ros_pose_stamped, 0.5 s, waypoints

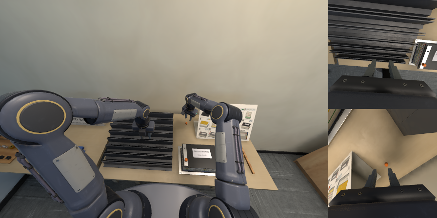R 660 -167 901, 7 -6 -100, 60 80 0, 32. L 393 128 1026, 0 0 -100, 0 -100 0, 36. Base. Camera 55 4 1594, 71 4 -70, 5 -100 0
right_pose: {position: {x: 0.6601, y: -0.1671, z: 0.9006}, orientation: {x: 0.319, y: 0.947, z: -0.017, w: 0.045}}
right_gripper: {position: 0.0319}
left_pose: {position: {x: 0.3932, y: 0.1285, z: 1.0261}, orientation: {x: 1.000, y: 0.000, z: -0.001, w: 0.000}}
left_gripper: {position: 0.0361}
base: {forward: 0.0000, left: 0.0000, turn_left: 0.000}

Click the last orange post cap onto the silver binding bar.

right_pose: {position: {x: 0.6912, y: -0.1708, z: 0.8415}, orientation: {x: 0.259, y: 0.964, z: -0.017, w: 0.056}}
left_pose: {position: {x: 0.3933, y: 0.1285, z: 1.0260}, orientation: {x: 1.000, y: 0.000, z: -0.001, w: 0.001}}
